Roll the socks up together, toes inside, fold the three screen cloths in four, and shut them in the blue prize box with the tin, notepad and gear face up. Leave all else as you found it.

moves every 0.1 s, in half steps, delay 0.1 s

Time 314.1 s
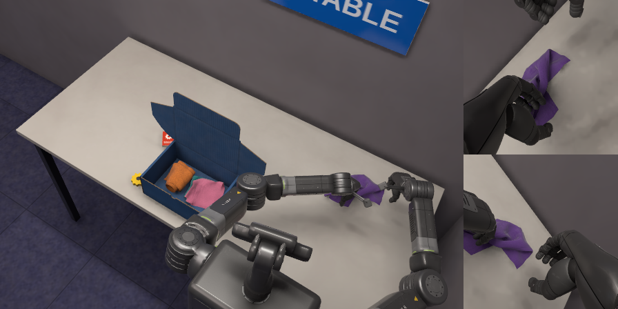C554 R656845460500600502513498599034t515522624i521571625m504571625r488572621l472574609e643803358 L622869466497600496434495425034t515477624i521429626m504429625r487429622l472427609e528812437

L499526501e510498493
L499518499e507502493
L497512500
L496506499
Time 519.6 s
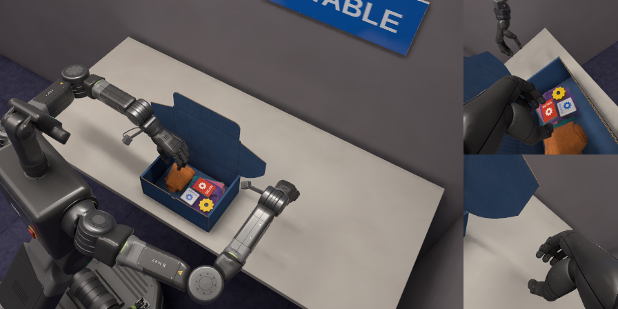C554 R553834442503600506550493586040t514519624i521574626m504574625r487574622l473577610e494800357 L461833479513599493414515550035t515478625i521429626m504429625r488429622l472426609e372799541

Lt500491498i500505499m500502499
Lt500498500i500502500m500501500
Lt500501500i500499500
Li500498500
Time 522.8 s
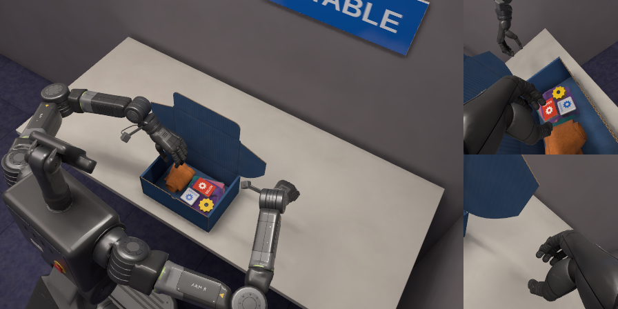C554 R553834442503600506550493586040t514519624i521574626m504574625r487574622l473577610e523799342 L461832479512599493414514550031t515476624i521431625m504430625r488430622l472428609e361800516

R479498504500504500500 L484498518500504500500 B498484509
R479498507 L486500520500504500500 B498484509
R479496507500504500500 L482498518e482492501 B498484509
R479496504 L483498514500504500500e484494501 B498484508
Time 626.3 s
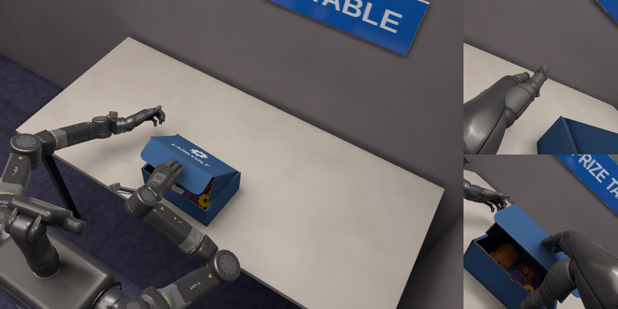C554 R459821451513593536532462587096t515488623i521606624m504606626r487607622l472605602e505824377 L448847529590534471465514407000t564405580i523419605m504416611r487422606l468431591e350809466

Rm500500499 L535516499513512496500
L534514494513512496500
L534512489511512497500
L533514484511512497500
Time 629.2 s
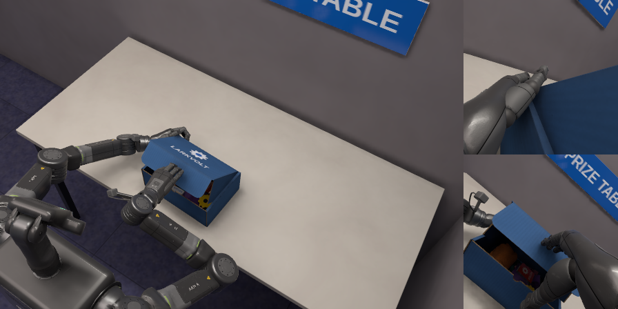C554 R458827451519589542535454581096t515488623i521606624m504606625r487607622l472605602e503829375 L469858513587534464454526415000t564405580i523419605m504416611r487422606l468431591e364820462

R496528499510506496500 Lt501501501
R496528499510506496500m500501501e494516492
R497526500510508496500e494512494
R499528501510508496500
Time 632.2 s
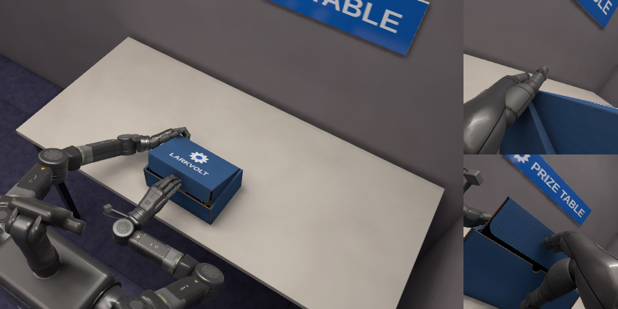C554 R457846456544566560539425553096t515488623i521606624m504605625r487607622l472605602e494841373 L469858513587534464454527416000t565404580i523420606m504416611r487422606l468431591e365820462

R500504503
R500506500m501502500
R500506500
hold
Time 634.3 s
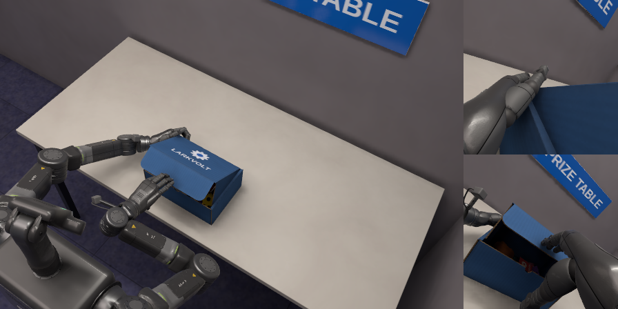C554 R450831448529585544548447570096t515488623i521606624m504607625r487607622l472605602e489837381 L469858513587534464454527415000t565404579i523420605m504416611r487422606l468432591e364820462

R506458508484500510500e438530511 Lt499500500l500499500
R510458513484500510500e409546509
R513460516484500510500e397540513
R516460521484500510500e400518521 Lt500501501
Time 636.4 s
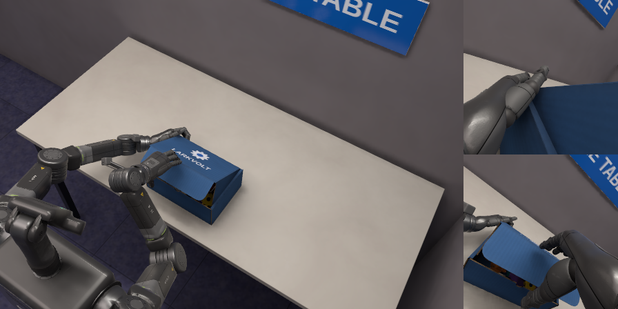C554 R456816460516596524553471580092t515493625i521598627m504603625r488601622l472601604e467838391 L470858513587534464454527415000t565405580i523420605m504416611r487422606l468431591e364820462

R511492525t500504500i500501499m500495500r500496500l500499500e534472511
R510494524499498501500i500500499m500496499r500497500l500497501e527476510 Lt499500500
R511494523499498501500t500499499i500499499m500496500r500496500l500496502e521478507
R511494520500496503500t500502499i500497499m500495500r500496500l500498501e518480507
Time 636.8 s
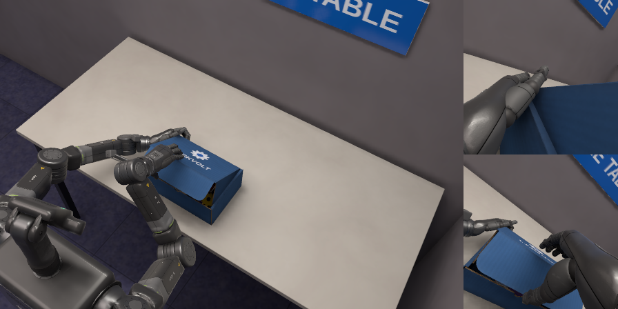C554 R458815465515596523551473581085t515498625i521598626m505598625r488596622l473594607e473833393 L469858513587534464454527415000t564405580i523420605m504416611r487422606l468432591e364820462

R510496518500496503500t500503500i500496500m499495500r500495500l500498501e517482506
R511496517499498501500t500504500i500495500m499495500r500496500e516482507 Lt501500500
R510496516499498501500t500505500i500495500m500495500r500495500l500496502e516480507
R508496514499498501500i500495500m500495500r500496500e516482504
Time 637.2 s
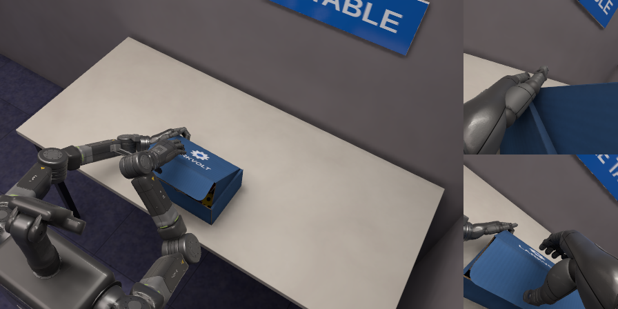C554 R460815470514597522550474583074t515503625i521592625m504592625r488591622l473592608e476829394 L469858513587534463454527415000t565405580i523420605m504416611r487422606l468432591e364820462

R508496514499498501500t500504500i500495500m500495500r500495500l500496501e516482504
R508498511499498501500t500504500i500495500m500495500l500497500e516484504
R508500508499498501500t500502500i500499500m500499500l500498500e516486501
R508506508t500508500i500496500m500498500e516490499 Lt499500500
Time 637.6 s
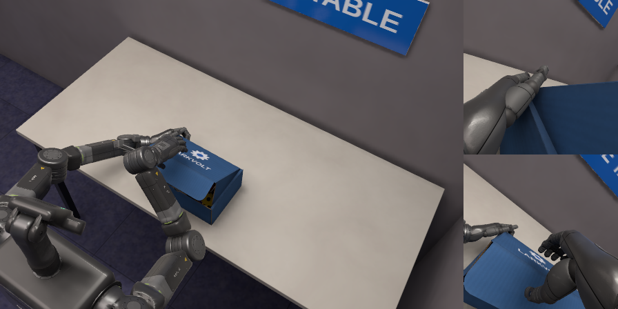C554 R461815473512597521549476584064t515508625i521587625m504586625r488586622l473587609e479826395 L469858513587534464454527415000t565405580i523420605m504416611r487422606l468431591e364820462

R507510507t500501500i500499500m500499500e516494496
R506520506t500507500i500495500m500497500e516500493
R506522503t500498500i500499500m500499500e516502490
R503522500e516504490
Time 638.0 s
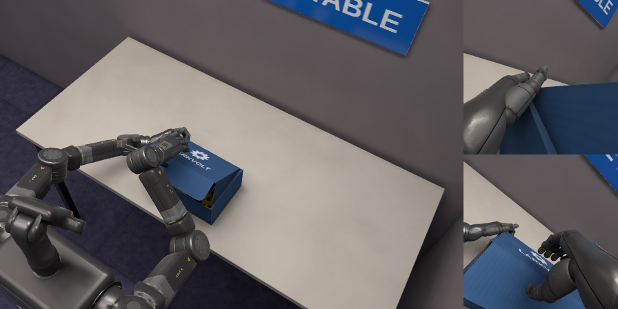C554 R462819474512597521549476584056t515513625i521583625m504584625r488586622l473587609e483825393 L469858513587534464454527415000t564404579i523420605m504416611r487422606l468432591e364820462

R501520499t500496500i500502500e514504492
R501518499i500501500e510506493 Lt501500500
R501518499t499499500
R501518496
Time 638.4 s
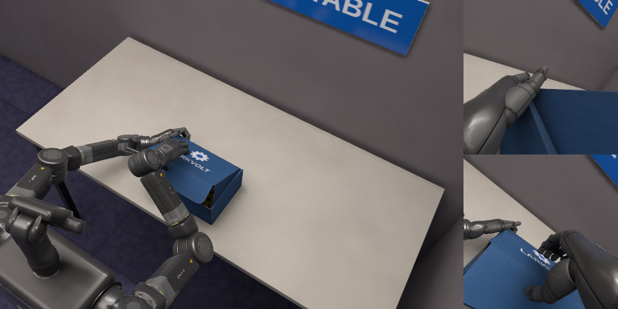C554 R462823475512597521549476584062t515508625i521584625m504585625r488586622l473587609e485826392 L470858513587534464454527415000t565404580i523420605m504416611r487422606l468431591e364820462

R503516497
R503516500
R503516500
R503516500t500503500
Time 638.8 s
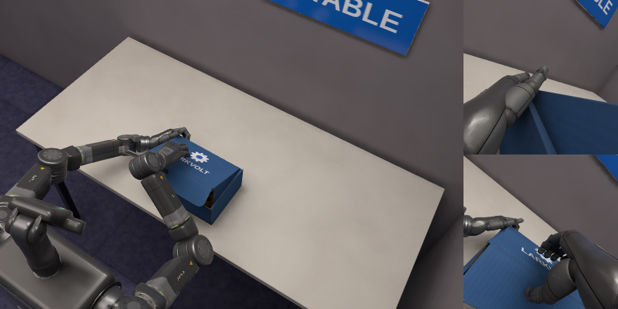C554 R462826475512597520549476584064t515506624i521584625m504585625r488586622l473587609e484828391 L470858513587534464454527415000t565404580i523420605m504416611r487422606l468431591e364820462

R504514501t500504500
R504514501t500505500
R504512501t500506500
R504512501t500507500
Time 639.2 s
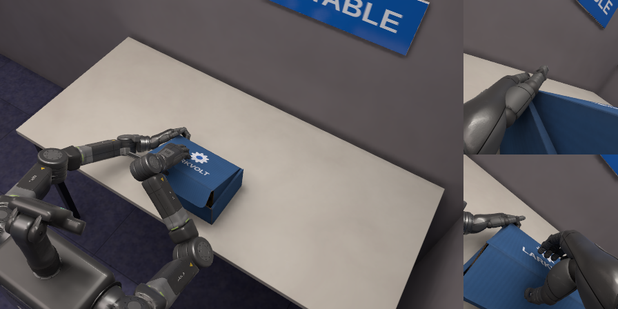C554 R463829475512597520549476584064t515505624i521584625m504585625r488586622l473587609e484830390 L470858513587534464454527415000t565404580i523420605m504416611r487422606l468431591e364820462

R504510501500500500500 Ll501501500
R503510503499500501500t500508500
R503510503t500508500
R504510504499500501500t500509500
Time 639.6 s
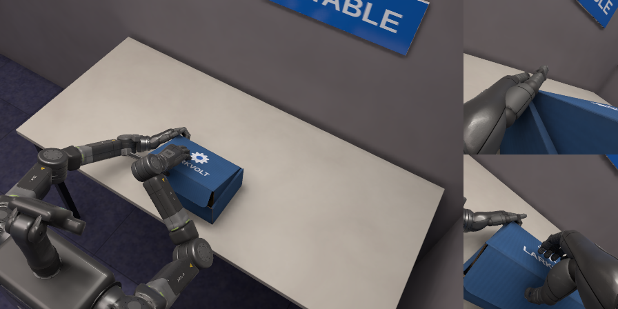C554 R463831476511598519549478584064t514506624i521584625m504585625r488586622l473587609e484830389 L469858513587534464454527415000t565404580i523419605m504416611r487422606l469431591e365820462

R506510503
Rt501510500 Li499501500
hold
Rt502511500
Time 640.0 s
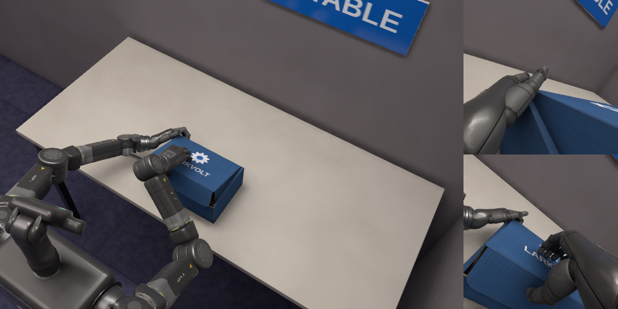C554 R463833476510598518549479584063t513507624i521584625m504585625r488586622l473587609e484831389 L469858513587534464454527415000t565404580i523419605m504416611r487422606l469431591e365820462

Ll500502500
Rt503511500
Rt503511500
Rt503511500 Li501502500l500502499
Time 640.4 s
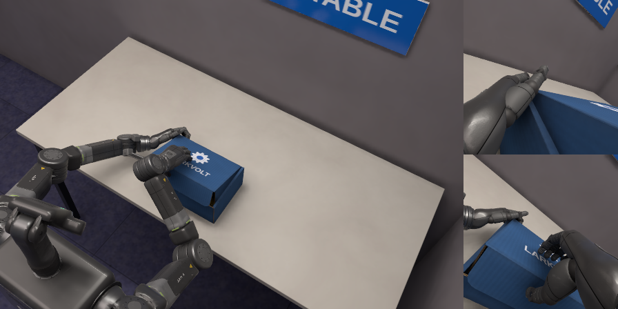C554 R464833476510598518549479584062t514507624i521584625m504585625r488586622l473587609e484831389 L469858513587534464454527415000t565404580i522419605m504416611r487422606l468431591e365820462

Rt503511500
Rt504512500
hold
hold
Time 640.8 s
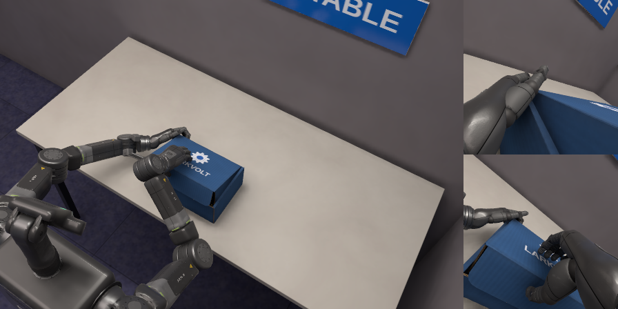C554 R464833476511598518549479584061t514508624i521584625m504585625r488586622l473587609e484831389 L469858514587534464454527415000t565404580i523419605m504416611r487422606l468431591e365820462

Li500502499
R500496503t504511500
R501490504499500501500
R503486506 Li500503500
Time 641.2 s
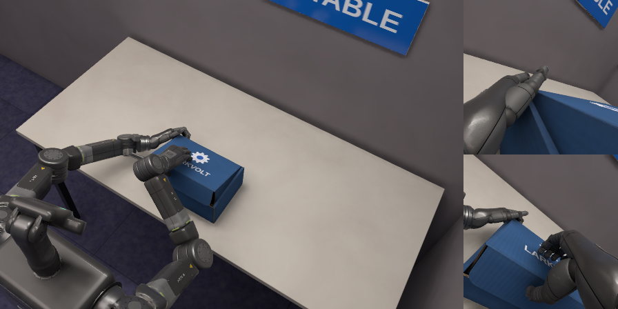C554 R464833476510598517549480585061t514509624i521584625m504585625r488586622l473587609e484830390 L469858514587534464454527415000t565404580i523419605m504416611r487422606l468431591e365820462

R503484506497500503500t505511500
R503488506497500503500
R501488507497500503500e504480510 Ll501502500
R501490507497500503500e510476510
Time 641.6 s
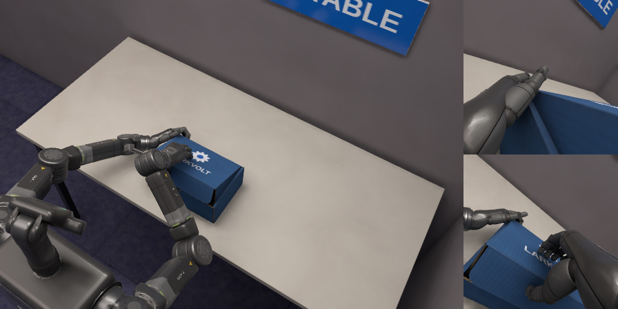C554 R464830477508599514549484585061t514509624i521584625m504585625r488586622l473587609e484827392 L469858514587534464454527415000t565404580i523419605m504416611r487422606l468431591e365820462

R503492506497500503500e510476507
R504494507497500503500e507480507
R503496508497500503500t506512500
R503498508494500503500
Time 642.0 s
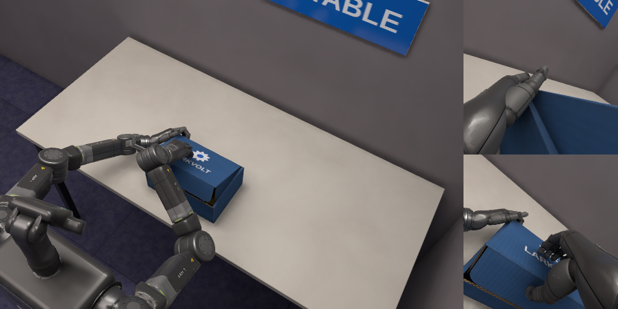C554 R465830478506599510549488586061t514508624i521584625m504585625r488586622l473587609e486823393 L469858514587534464454527415000t565404580i523419605m504416611r487422606l468431591e365820462

R500500508494500503500e499484510 Li500503499l500502499
R500502508496502504500e503482508
R503502508496502504500t506513499e504482507
R503504508496500504500e503484506
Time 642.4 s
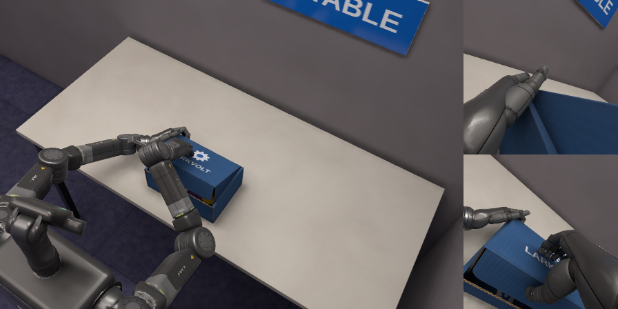C554 R465830480503600505550494586062t514507624i521584625m504585625r488586622l473587609e486820395 L469858514587534464454527415000t565404580i523419605m504416611r487422606l468431591e365820462

Re501490504
Rt507515499
hold
hold
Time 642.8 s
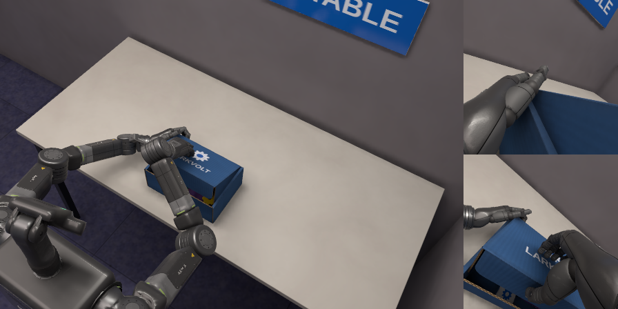C554 R465831480502600503549496587062t515508624i521584625m504585625r488586622l473587609e486819395 L469858514587534464454527415000t565404580i523419605m504416611r487422606l468431591e365820462

Rt507515500
hold
Li500503500l501502500
R499502501504502499500t507516500
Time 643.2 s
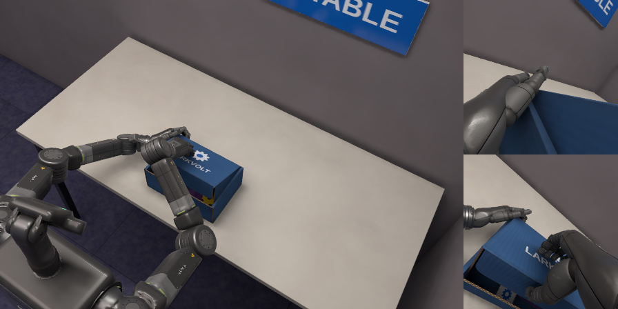C554 R465831480502600504549496587062t515508624i521584625m504585625r488586622l473587609e486819395 L469858514587534464454527415000t565404580i523419605m504416611r487422606l468431591e365820462

R497506497507502496500
R496508496508500494500
R496510496510500496500
R497510497510500496500t505513499
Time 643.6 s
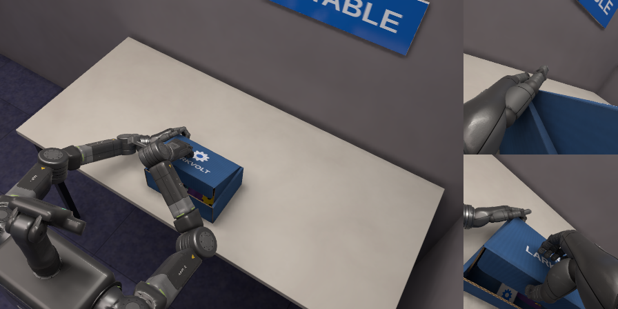C554 R464832479505600508549491586059t516510625i521584625m504585625r488586622l473587609e487821393 L469858514587534464454527415000t565404580i523419605m504416611r487422606l469431591e365820462

R496512496510502496500 Ll500503499
R496514496508502494500
R494516494510500493500
R496516493513500493500t504511499
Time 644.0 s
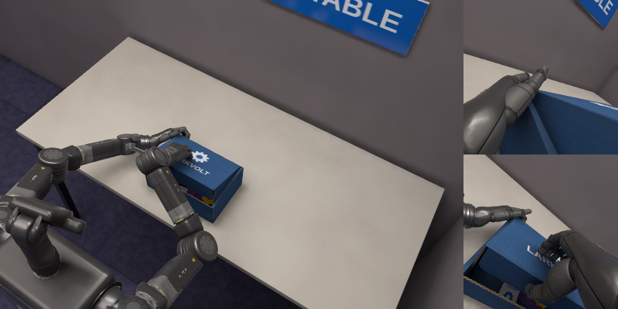C554 R463835478509599513549484586058t517511624i521584625m504585625r488586622l473587609e488824391 L469858514587534464454527415000t565404580i523419605m504416611r487422606l468431591e365820462

R496516493513500493500t503510499
R496516493511500494500
R496514496508500494500t503508500
R496512496507500496500t502508500
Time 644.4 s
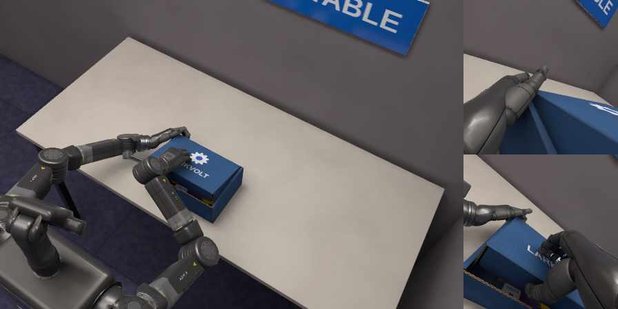C554 R463838477513597520548476584058t517512624i521585625m504585625r488586622l473587609e489828388 L469858514587534464454527415000t565404580i523420605m504416611r487422606l468432591e365820462

R497510497507502496500t502507500
R499508496508502497500 Ll501502500
R499508496508500497500t502507500
hold
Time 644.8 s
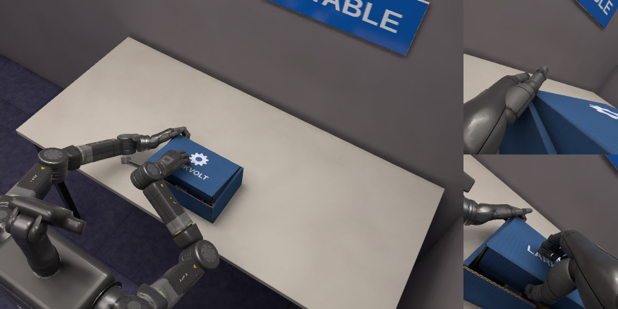C554 R462840477515596524548471583059t516511624i521585625m504585625r488586622l473587609e489830386 L469858514587534464454527415000t565404580i523420605m504416611r487422606l468432591e365820462

hold
R500498500t501507500m500499500
hold
Rt501506500
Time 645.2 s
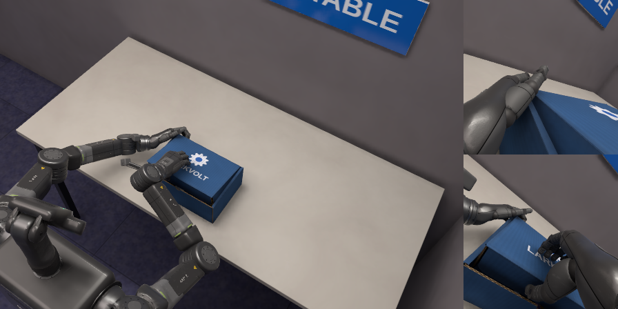C554 R462840477515596525548471583060t516510625i521585625m504585625r488586622l473587609e489831386 L469858514587534464454527415000t565404580i523420605m504416611r487422606l469432591e365820462

hold
Rt501504500i500502500m500502500r500502500
R500498497500500500500t501503500
R499498496499500501500t502501500i500504500m500505500r500504500l500501500
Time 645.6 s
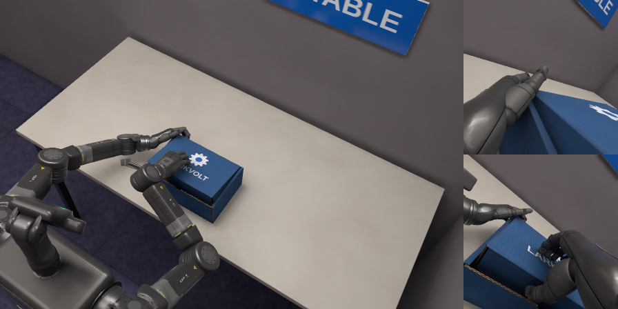C554 R462841477515596524548471583063t515508624i521586625m504586625r488587622l473587609e489831386 L469858514587534464454527415000t565404580i523420605m504416611r487422606l469432591e365820462

R499498496497500503500t502501500m500503500
R499498496497500503500t502500500i500504500m500504500r500503500l500502500
R497496494497500503500t502499501i500503500r500503500l500503500 Li500501499
R496496493497500503500t501498501i500504500m500503500r500503500l500504499 Ll500501500
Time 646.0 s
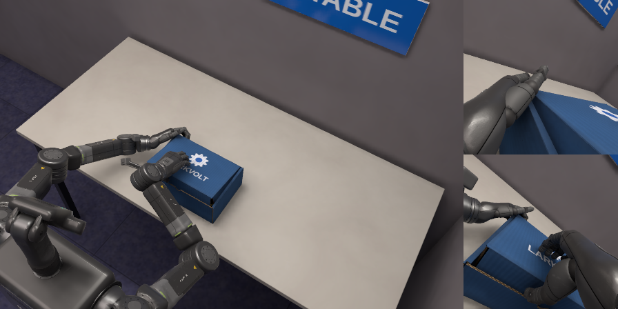C554 R462841476514597522548474584071t516505624i521590625m504591625r488591622l472590609e489831386 L469858514587534464454527415000t565404580i523421604m504416611r487422606l469433591e364820462

R496496493497500503500t501497501i500504500m500503500r500504500l500505498
R496498493497500503500t500495500m500504500r500504500l500505498
R497498492497500503500t499494499i500503500m500504500r500504500l500505498 Li500500501
R497498492t499494499i500504500m500505500r500504500l499505498 Li500499501l500499500
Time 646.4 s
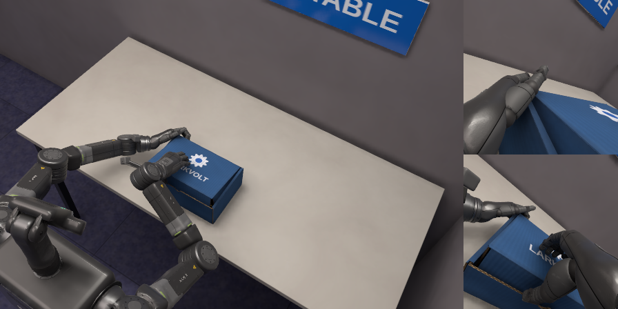C554 R461841475512597520549477584080t516500625i521595625m504595625r488596622l473595607e488831387 L470858513587534464454527415000t565404580i523421604m504416611r487422606l469433591e364820462

R497500492
R497504492t499495500i500504500m500504500r500504500l500503498
R497508492l500502499
R497510492501500499500t500497500i500503500m500503500r500504500l500503498
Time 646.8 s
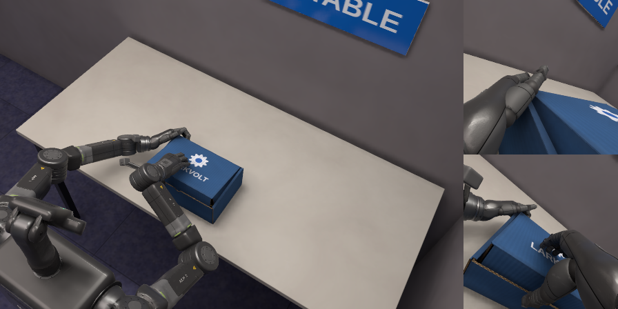C554 R460842474512597520549477584093t515493624i521600625m504601625r488600622l473598606e488831386 L470858513587534464454527415000t565404580i523420605m504416611r487422606l469432591e364820462

R499516490i500502500m501502500
R497516492t500497499i500504499m501504500r500503500l500504498
R499516493500500500500
R500514494l499504498
